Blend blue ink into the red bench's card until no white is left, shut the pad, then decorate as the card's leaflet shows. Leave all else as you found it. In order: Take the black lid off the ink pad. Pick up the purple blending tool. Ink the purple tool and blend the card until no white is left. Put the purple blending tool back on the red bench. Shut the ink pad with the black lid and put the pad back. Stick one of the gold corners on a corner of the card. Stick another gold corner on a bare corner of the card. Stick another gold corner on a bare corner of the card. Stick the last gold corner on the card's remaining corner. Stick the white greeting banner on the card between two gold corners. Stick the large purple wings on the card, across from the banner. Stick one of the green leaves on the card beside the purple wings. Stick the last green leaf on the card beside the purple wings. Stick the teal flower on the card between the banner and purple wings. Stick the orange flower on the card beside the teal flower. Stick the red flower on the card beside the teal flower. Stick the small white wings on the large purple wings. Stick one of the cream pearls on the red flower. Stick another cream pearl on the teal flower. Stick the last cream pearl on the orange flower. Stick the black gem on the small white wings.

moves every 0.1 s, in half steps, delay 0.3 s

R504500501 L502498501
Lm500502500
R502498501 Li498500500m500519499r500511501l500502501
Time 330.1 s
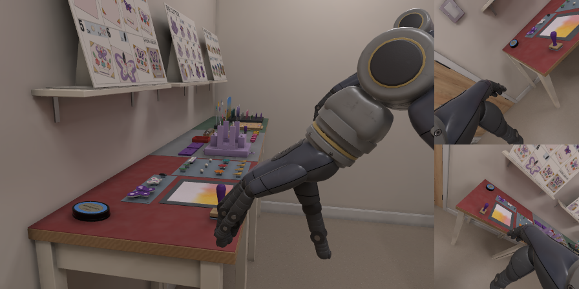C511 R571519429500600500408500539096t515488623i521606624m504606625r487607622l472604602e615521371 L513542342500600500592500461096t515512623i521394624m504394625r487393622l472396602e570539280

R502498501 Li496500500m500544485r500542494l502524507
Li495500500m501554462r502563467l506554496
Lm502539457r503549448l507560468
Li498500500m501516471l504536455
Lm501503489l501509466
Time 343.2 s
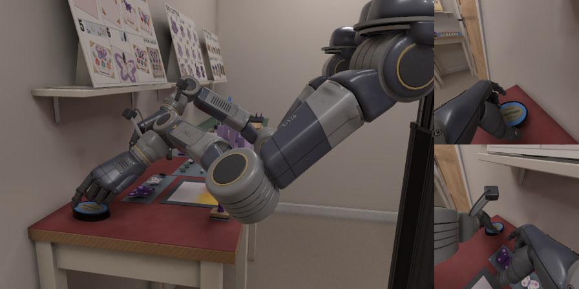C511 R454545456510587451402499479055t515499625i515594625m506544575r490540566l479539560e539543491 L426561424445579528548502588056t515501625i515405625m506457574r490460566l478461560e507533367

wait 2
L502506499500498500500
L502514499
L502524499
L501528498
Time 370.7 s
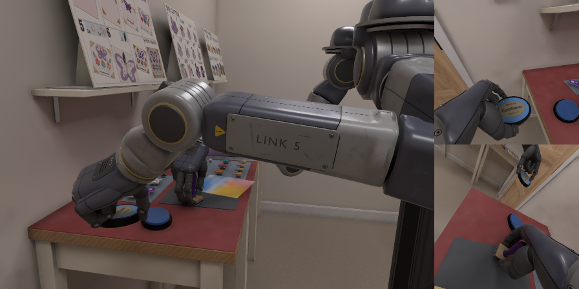C511 R483568442500600500447500415026t514526624i523567625m505567625r490543556l478542551e556554490 L457544367500586551600500500041t514492624i514418625m506455562r490457556l478459551e554511307

R484454478 L542518542508504502500
R465466456t503530490i499485496 L555526559510506501500e531530509
R449486434 L566532570513508500500e538534512
R443496426 L575536577515508500500e545544518
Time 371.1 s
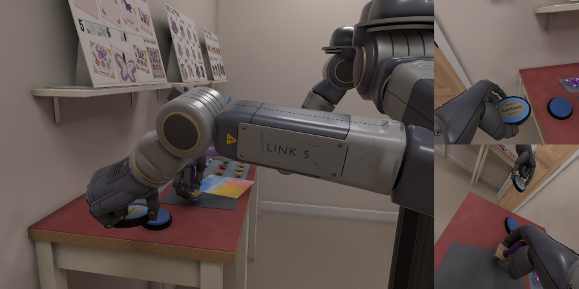C511 R481562440500600500447500415026t514526624i523567625m505567625r490543556l478542551e553553490 L461546372500585553600501499041t514492624i514418625m506455562r490457556l478459551e556513308

R445500427 L578538580515508500500e547548523
R452508437 L576540580515508500500e543540524
R464518453 L566544572513508500500e529512509
R482524478 L546550549508506500500e504486493
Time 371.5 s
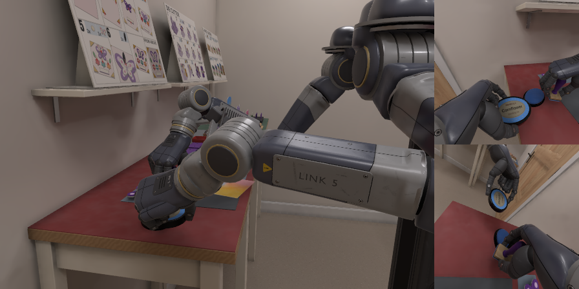C511 R470559426501600500447501415026t514526624i523567626m505567625r490543556l478542551e541545485 L476554387503579561600502493041t514492624i514418625m506455562r490457556l478459551e565521310

R495524494 L525554527t504467494e486474483
R500516500 L512544510e481480486
R502502501 L506528502e486486492
R503490503 L502514499
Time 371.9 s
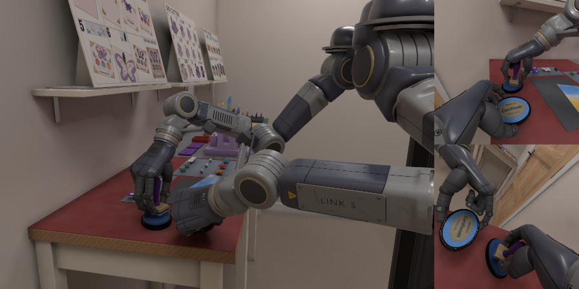C511 R463563418501600500447501415026t514526624i523567626m505567625r490543556l478542551e535540480 L488564401505574567599503489041t514492624i514418625m506455562r490457556l478459551e571525313

R501480502 L502506501
R499474502 Lt498467494
R502474501
hold
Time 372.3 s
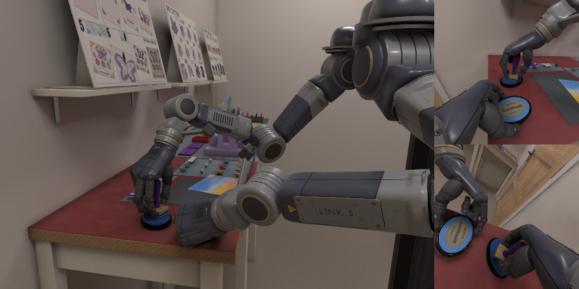C511 R464563418500600500447500415026t514526624i523567626m505567625r490543556l478542551e535540480 L488569401506574567599503489041t518492624i514418625m506455562r490457556l478459551e569521311

R502494501
R501498502
hold
Lt497467494
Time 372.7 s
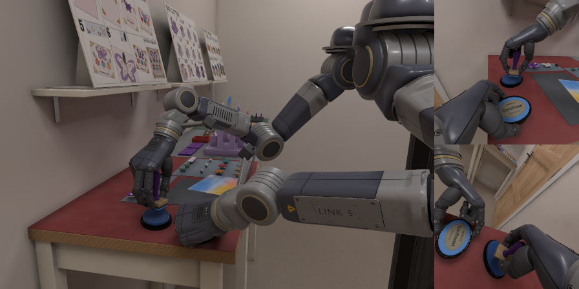C511 R463559417500600500447500415026t514526624i523567626m505567625r490543556l478542551e534539480 L488569401506574567599502489041t517492624i514418625m506455562r490457556l478459551e568521311

hold
hold
R501498502
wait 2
R504498514500498500500 Lt497483499i502517498e495496496
R507498531500496500500 L502502501t501500500i500501500
R512498556500492500500 Lt500502500i500499500e491488495
R516498576500488500500 Lt500503500i500498500
R520498598500486500500 Lt499503500i500496500
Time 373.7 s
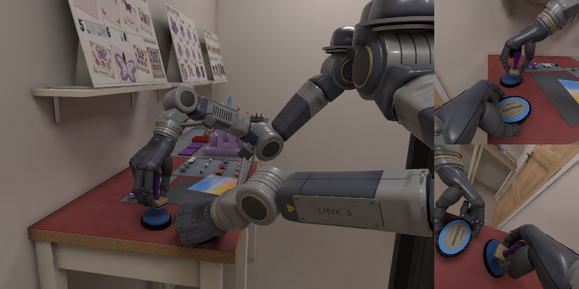C511 R463559419500600500447500415026t514526624i523567626m505567625r490543556l478542551e534539480 L488569401506574567599502489041t517492624i514417625m506455562r490457556l478459551e568521310

R522498611500484500500e521514555 L502500501t498506500i500492500m500501503r500501502l500501501
R523498616500484500500 L502498501t497510500i500487500m500501506r500503503l501503503
R523498616501484498500 L502496501t496509500r500502506l501502505
R523498616501484498500 L502482501t496506499i501497500m500500506r500501504
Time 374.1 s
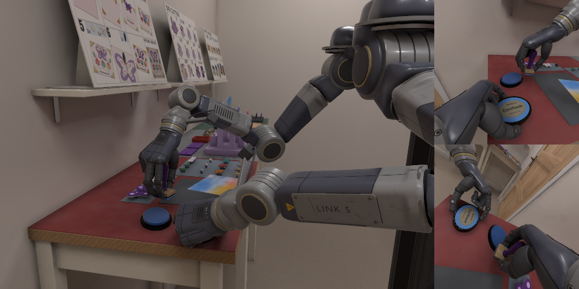C511 R466559434500600500454500411026t514526624i523567626m505567625r490543556l478542551e538542488 L489569401506574567599503489046t518496624i515415625m506455562r490457556l478459551e567519309

R524498614501484498500 L503466503499504502500t497501499m500500506l500500502e490480493
R523498603501484498500 L508452521489516503500t499497500i500502500r500500502l500500502e458466487
R517498589500486500500 L514446544477534506500t501496500m500500503e417458489
R512500564500490500500 L520462565465550510500r500500502l501500502e384466502
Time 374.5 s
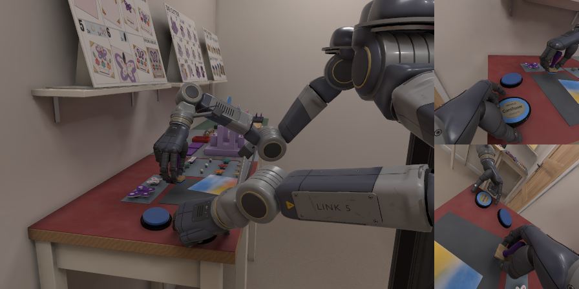C511 R471559459500600500465500406026t514526624i523567626m505567625r490543556l478542551e542544498 L489568401506574567599503489062t515506624i515403625m506456569r490460561l479461556e567519309

R507500540 L524482578459560517500r500500502l501500502e359472522
R505500518501498498500 L529492584459566523500r500500502
L533494585462568528500r500500502
Rt504530489 L535494584467566534500
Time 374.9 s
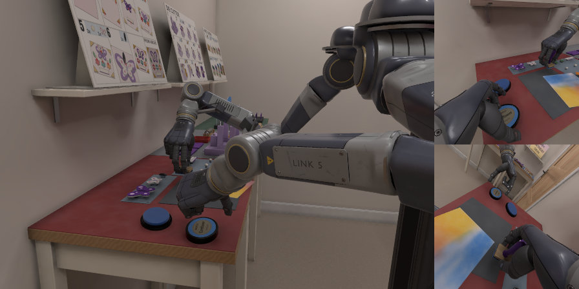C511 R475559478500600500475500403026t514526624i523567626m505567625r490543556l478542551e545543505 L492559409516584552594503465057t515502624i515405625m506456574r490460564l479461558e551511308

L536496582470566537500
L538496583475566540500e396466594
R502498501 L538498581481566542500e412464597
L539500579487566544500
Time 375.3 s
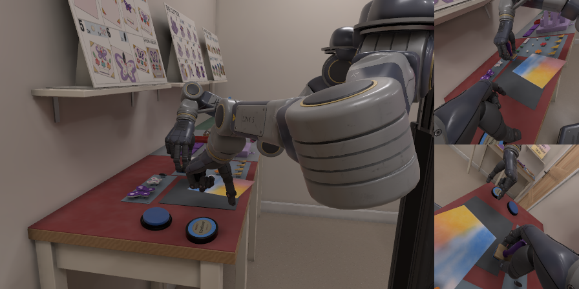C511 R475559481501600500476500403026t514526624i523567626m505567625r490543556l478542551e545543506 L498558426514598516564503423057t515502624i515405625m506456574r490460566l479461559e520504320

L537500576492566548500
L539500572498566547500
L537500570505564545500
L533508562511560541500e484500554
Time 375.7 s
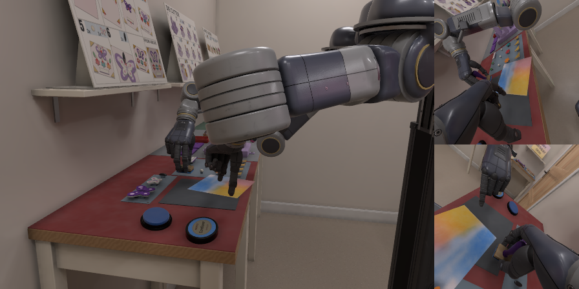C511 R475559481501600500476500403026t514526624i523567626m505567625r490543556l478542551e545543506 L504558443485599500518502402057t515502624i515405625m506456574r490460566l479461559e501497341

L528516552510552535500
L518526531508532521500
L509530513505514510500
L504520501
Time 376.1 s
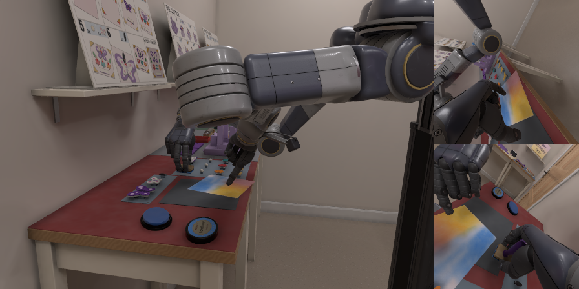C511 R475559481501600500476500403026t514526624i523567626m505567625r490543556l478542551e545542506 L510558459456588516469502405057t515502624i515405625m506456574r490460566l479461559e494496357

hold
hold
hold
hold
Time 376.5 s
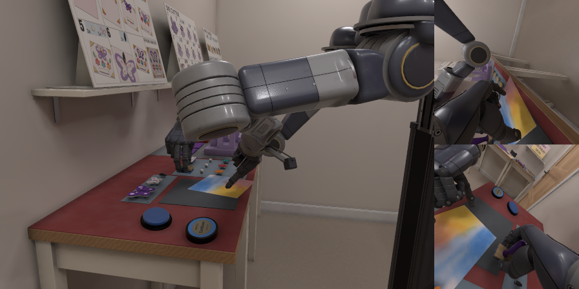C511 R475559481501600500476500403026t514526624i523567626m505567625r490543556l478542551e545542506 L512563464450582526455501411057t515502624i515405625m506456574r490460566l479461559e494501359

hold
R501498496
hold
L501500498
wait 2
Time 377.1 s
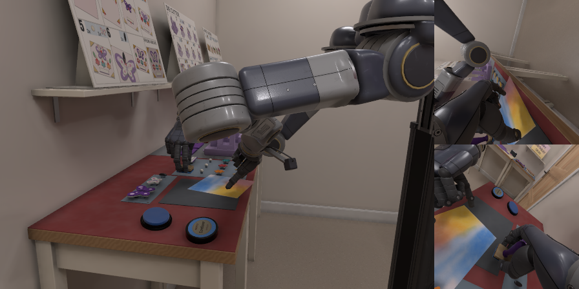C511 R475559481501600500476500403026t514526624i523567626m505567625r490543556l478542551e545542506 L512563464450582526455501411057t515502624i515405625m506456574r490460566l479461559e494501359

hold
L502502501499500498500t500493500i500509500
L502506501i500511500
L500510500t500493500i500505500
L500514500t500497500i500501500
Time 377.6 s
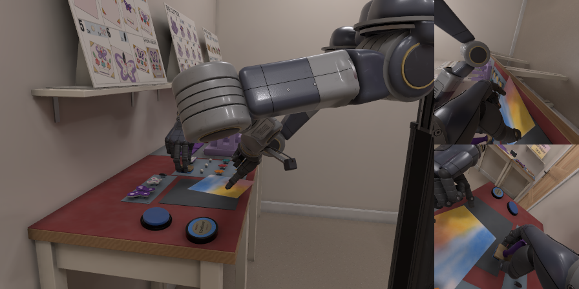C511 R475559480501600500476500403026t514526624i523567626m505567625r490543556l478542551e545542506 L512563463450583526455501411056t515502624i515405625m506456574r490460566l479461559e494501359

L502514499t500489500i500508500m500500499r500500499
L502512499t500497500i500502500m500501500r499500500
L500510500t501487500i501511500m500500499r500500499l500499499
L502510501t500502500i500497500m500500501r500500501l500500501
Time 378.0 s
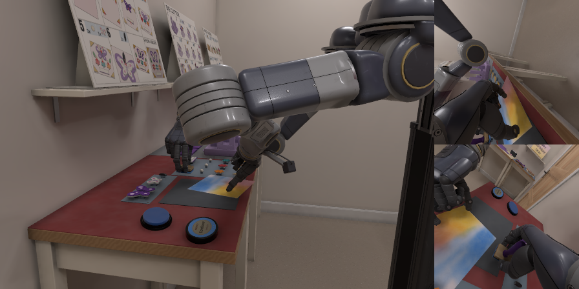C511 R475559481501600500476500403026t514526624i523567626m505567625r490543556l478542551e545542506 L512566464451583526455501411044t515494624i515414625m506456574r490460566l479461559e494502359

L502508499l500500501
L502504499t500507500
hold
Lt502504501
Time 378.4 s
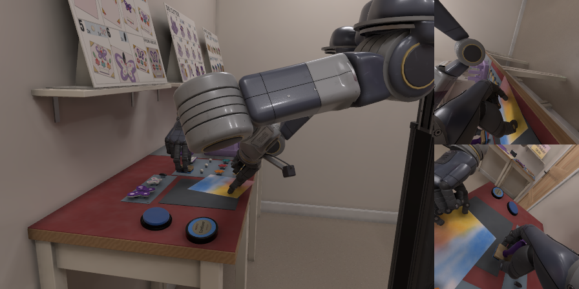C511 R475559481501600500476500403026t514526624i523567626m505567625r490543556l478542551e545542506 L512568464451583526455501411033t514486624i515419626m506456574r490460566l479461559e495504359

hold
L501502498
Lt503502500
L501504498498500501500t502496500i500505500m500500499r500500499l500500499
L501504498495500503500t502487499i501514499m500500497r500500497l500500498
L495504494496496501500t503478497i503522497l501500497
L489504488498492499500t502483498i503517498m500500497r500500497
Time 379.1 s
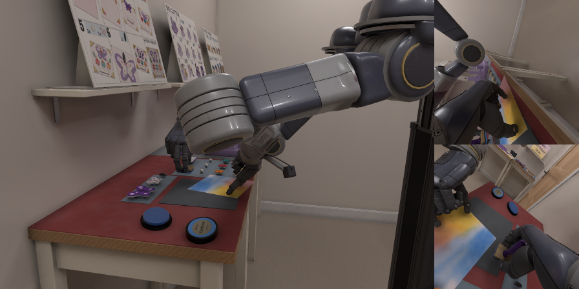C511 R475559481501600500476500403026t514526624i523567626m505567625r490543556l478542551e545542506 L512568464451583526455501411041t513492625i515415625m506456575r490460567l479461560e495505359

L481504480498488499500t501496500i501504500m500500497r500500497l501499497
L473504471498486499500t500507501i500494501m500500497r500500497
L469506465499482502500t500510501i500492501m500500497r500500497l500500498
L467506465499480502500t500510501i500494501m500500497r500500497l500500498
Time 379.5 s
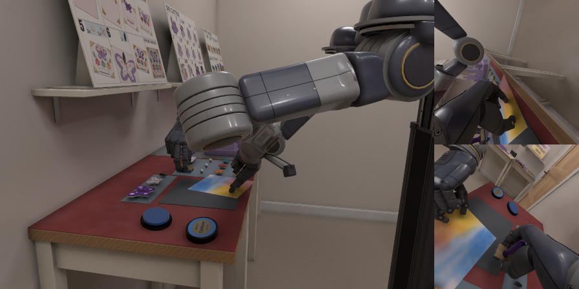C511 R475559481501600500476500403026t514526624i523567626m505567625r490543556l478542551e545542506 L511568463450583523457499410014t515473623i516432624m506456571r490460563l479461557e495504359

L467506465498480499500t500506501m500500506r500500503l500500503
L468504467498482499500t500509501i501493501m500500506l500501503
L477506474498486501500t500510500i501494500m500500506
L484506483498492501500t501510500i501495500m500500502r500500502l500500502
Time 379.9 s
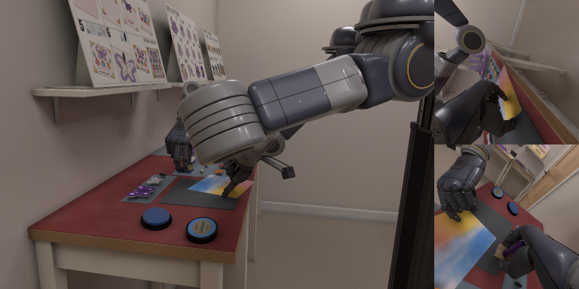C511 R475559480501600500476500403026t514526624i523567626m505567625r490543556l478542551e545542506 L506568457447583518468500405028t515482624i515421625m506456567r490460560l479460554e498507352

L491504489t501507499r500500502
Li501502500r500500502l500500502
L499504498i501504501
L499504498498498501500t500501500i501505500
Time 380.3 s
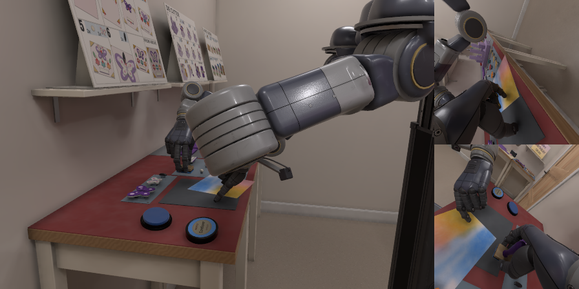C511 R475559480501600500476500403026t514526624i523567626m505567625r490543556l478542551e545542506 L501569452446583513476500403042t514491624i514412625m506457574r490460564l479461557e500508347

Lt500499501i501506501
Lt500497500i502507500
L499502498t500496500
L499492498498498499500t500496500i502507500
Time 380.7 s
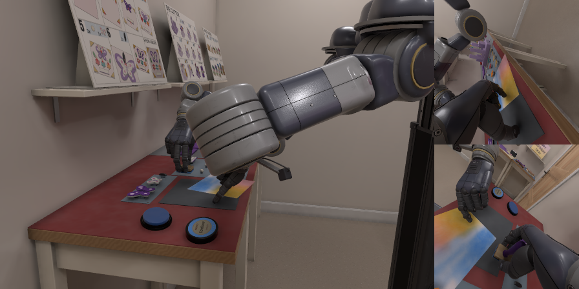C511 R475559480501600500476500403026t514526624i523567626m505567625r490543556l478542551e545542506 L500569451446583513477500403046t515495624i514411625m506457574r490460566l478461559e500508347

L503482497497498497500t500498500e488472505
L516472488498492485500i500502500e490462497
L528470475501484469500i499498500
Rt505530489i498485495m500486495 L541480460506476454500t500501500i499497500
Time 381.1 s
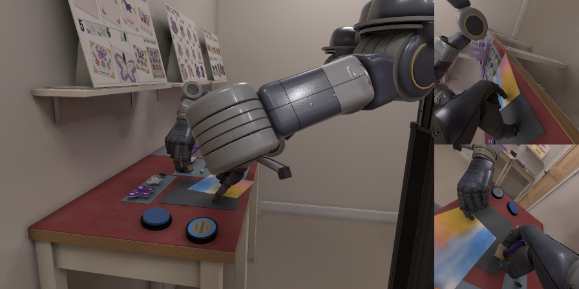C511 R475559480501600500476500403026t514526624i523567626m505567625r490543556l478542551e545542506 L500568451446583511478499402039t515491624i516418625m506457574r490460566l478461559e500507347

L548494452509470444500
L546500453513470445500
L539502460513472456500
L530502471509480469500
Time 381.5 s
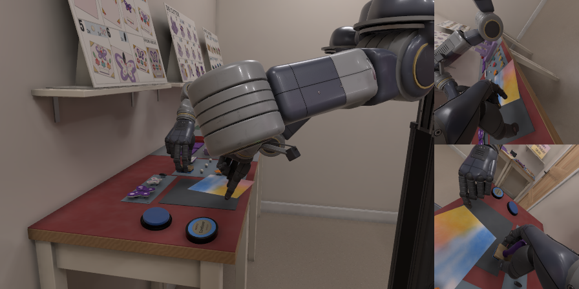C511 R475559481501600500476500403026t515526624i523567625m506567625r490543556l478542551e545542506 L507563444469595508492505400039t515491624i515416625m506457574r490460566l478461559e501501342

L520500483506488481500
L510500495503494490500
hold
L500500500
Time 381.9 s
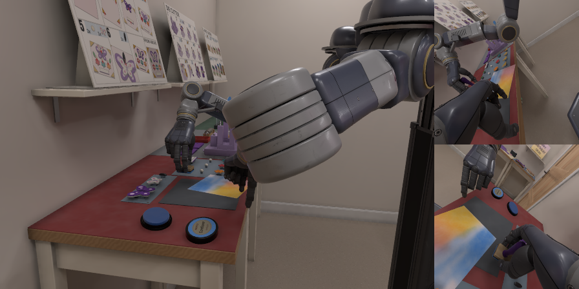C511 R475558480501600500476500403026t516526624i523567625m506567625r490543556l478542551e545542506 L516564437496599513513513402040t515491624i515416625m506457574r490460566l478461559e511503329

hold
Li500499500
Rt502531489 Lt515492501i500489499m500500505r500500502
Lt543469494i503472494m498489531r500500516l501502505
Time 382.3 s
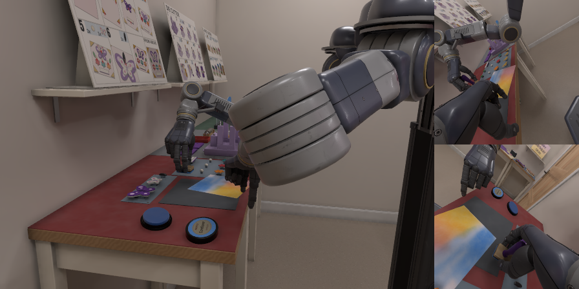C511 R475559480501600500476500403026t516526624i523567625m506567625r490543556l478542551e545542506 L516564436498599514515514402040t515491624i515416625m506457574r490460566l478461559e512503327

Lt553446478i507455482m497446550r496474548l497493528
Lt535431460i508461480m498403527r493423546l487457544
Lt498434456i508474482m500406492r493403514l476425523
Lt485459471i505487489r497430485l485430497
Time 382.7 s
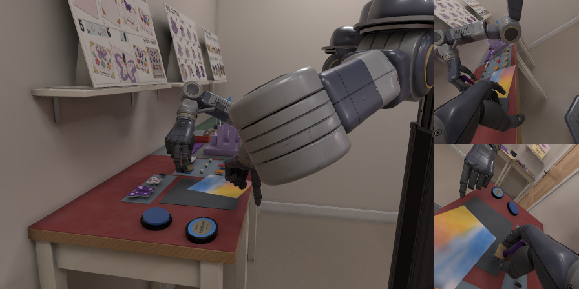C511 R475559480501600500476500403026t515526624i523567625m506567625r490543556l478542551e545542506 L516564436498599513515514402034t548473623i517395622m505452598r490461578l480463564e512503327

Lt485483489i503493493m501483486r500473484l496460482
Lt491495499i501497496m501496495r500490491l501486489
L504500499t495498500i501498497r499493493l502494494
L506508500499496502500
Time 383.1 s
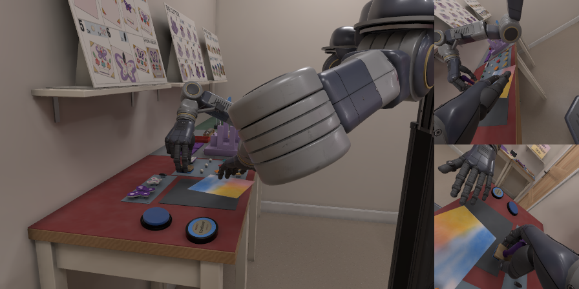C511 R475559480501600500476500403026t514526624i523567625m506567625r490543556l478542551e545542506 L516564436498599513515514402031t562399575i526358600m504349605r483363606l459387594e512503327

L510516503498490506500i500497497r500498498
L515528507496482511500
L519538508497474516500
L520544510497470518500i500499498e558616528
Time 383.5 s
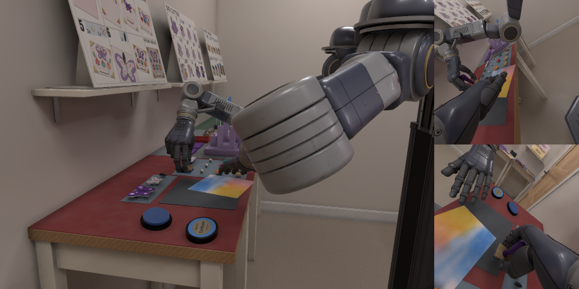C511 R475559480501600500476500403026t514526624i523567625m506567625r490543556l478542551e545542506 L517565436497599513517513402029t555396575i527358599m505347602r482355598l460378585e513505327

L517544512495474517500e551594532
L510534507496486511500i500501500
L503522503i500501501
L502510501
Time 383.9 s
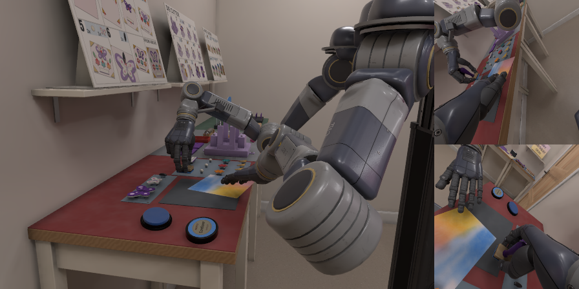C511 R475559480501600500476500403026t514526624i523567625m506567625r490543556l478542551e545542506 L520574438484598509534514407030t555396575i527356596m505347602r483355598l461377585e523528330

L502502499500500500500
hold
hold
L502502501
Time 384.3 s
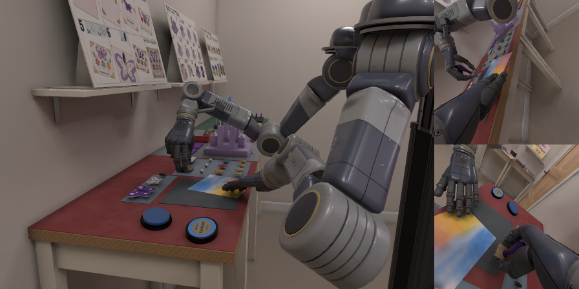C511 R475559480501600500476500403026t514526624i523567625m506567625r490543556l478542551e544542506 L521578439481598507537514408030t555396575i526357597m505347602r483355598l461377585e528535333

L500504500
L500504500
L501504498500498500500
L500504494500496500500
L495502488500492500500m499500501
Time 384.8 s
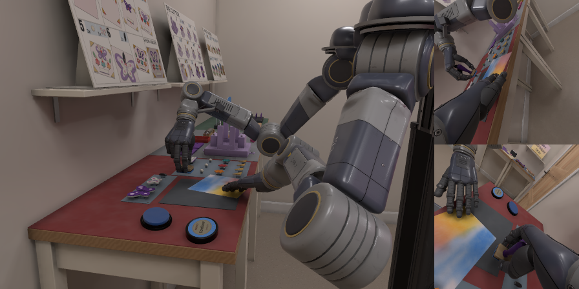C511 R475559480501600500476500403026t514526624i523567625m506567625r490543556l478542551e544542506 L521578439481598507537514408030t555396575i527357597m505347602r483355598l461377585e528535333

L487500479498484501500
L482500471498478499500
L481500467500476500500m500503503
L483502468500478500500m500504504
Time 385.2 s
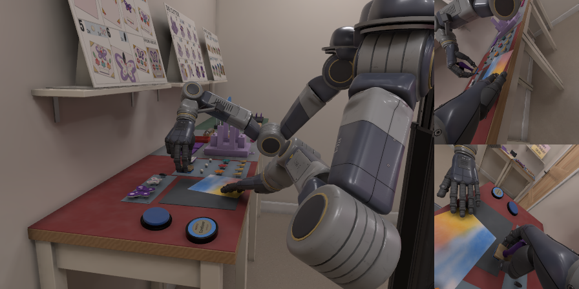C511 R475559480501600500476500403026t514526624i523567625m506567625r490543556l478542551e544542506 L520579437480598507541515410031t555396575i527356596m505345601r483355598l461377585e530535332

L487502475498484499500m500503502
L493502483498488499500i500501501m499501500
L496500493
L499500498m498502502
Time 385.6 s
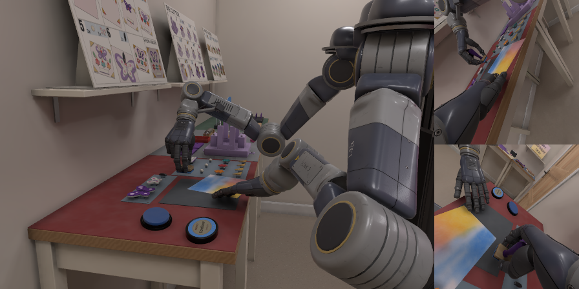C511 R475559480501600500476500403026t514526624i523567625m506567625r490543556l478542551e544542506 L515579430479598504555515418030t555396575i527356596m505347602r483355598l461377585e536535328

hold
Li499501502
Lm499502503
R501498509500504500500 L502492499
R501496523500510500500 L502482501
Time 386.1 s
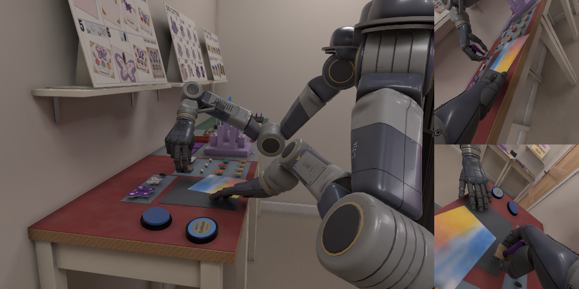C511 R475559480501600500476500403026t514526624i523567625m506567625r490543556l478542551e544542506 L514579429479598503558515420030t555396575i527357596m504347601r483355598l461377585e537535327

R502492547499518502500 L507466511497506495500i500500499m500499500
R502490570499526502500 L520454525493514489500m501498498
R500488590500534500500 L534454546486526485500
R499488600500538500500 L547458565481538480500m500498497
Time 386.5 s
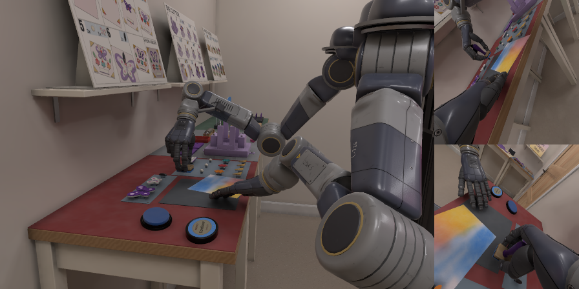C511 R475558483501600500472500404026t514526624i523567625m506567625r490543556l478542551e545543507 L514577429479598502558514420028t555396575i526357598m504349604r483355598l461377585e537535328

R499488594500536500500 L552464570478544477500m500497497
R499490577502530501500 L554468569475544478500
R500490563502524501500 L552474564476542482500m500498497
R502492547500518500500 L547488558479536485500
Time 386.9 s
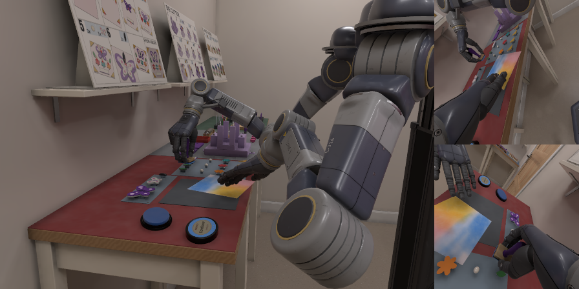C511 R474556501500600500450500413026t514526624i523567625m506567625r490543556l478542551e549543511 L521568437490599496543500410028t555396575i527357597m504349605r483355598l461377585e525539342

R501494530500512500500 L540504548483530488500m500501500
R502496513502506501500 L523516526492518493500m500501501
L508520507
hold
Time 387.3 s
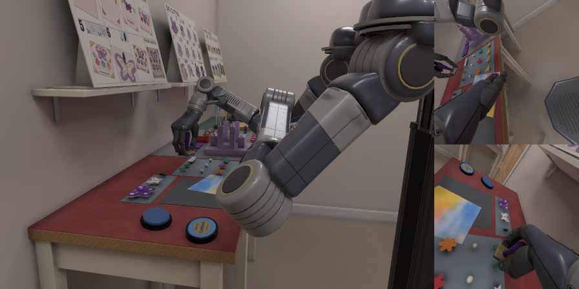C511 R474554515500600499435499424026t514526624i523567625m506567625r490543556l478542551e550542515 L532563451500598478512479403030t555396575i527357597m504346601r483355598l461377585e510537369

hold
L501500498
hold
hold
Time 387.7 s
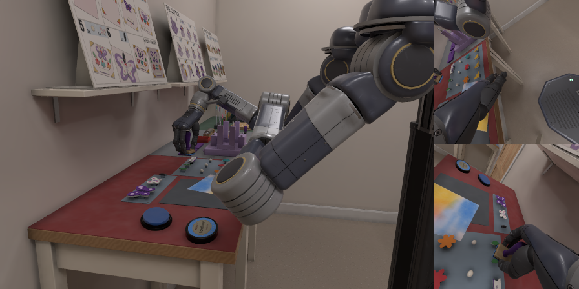C511 R474554517500600500433500426026t514526624i523567625m506567625r490543556l478542551e550541516 L535566454502597474504474403030t555396575i527357597m504347602r483355598l461377585e509537374

L498504499499498502500
L494508500
L491504501
L487500502
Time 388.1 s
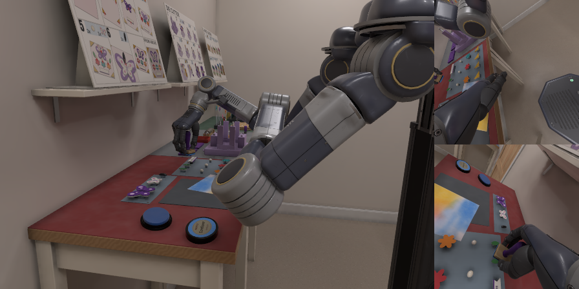C511 R474554517500600500433500426026t514526624i523567625m506567625r490543556l478542551e550541516 L535566454502597475504475403030t555396575i527357597m504347602r483355598l461377585e509537373

L480500502
L476500503
L474498504
L474498504
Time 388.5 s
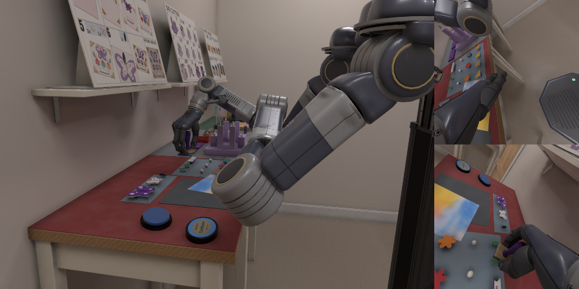C511 R474554517500600500433500426026t514526624i523567625m506567625r490543556l478542551e550541516 L532568455501597474505474403030t555396575i527357597m504347602r483355598l461377585e509537373

L474498504
L474500504
L474500504
L476500503
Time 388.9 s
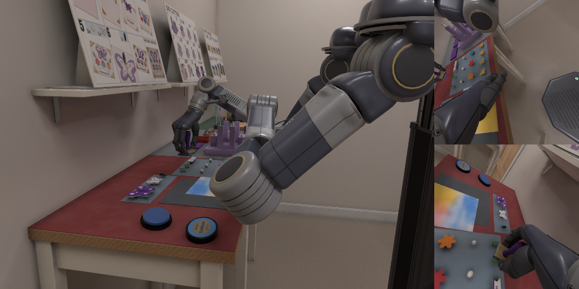C511 R474554517500600500433500426026t514526624i523567625m506567625r490543556l478542551e550541516 L527568456501597474505474403030t555396575i527357597m504347602r483355598l461377585e508535373

L480498502
L485498502
hold
L500500500
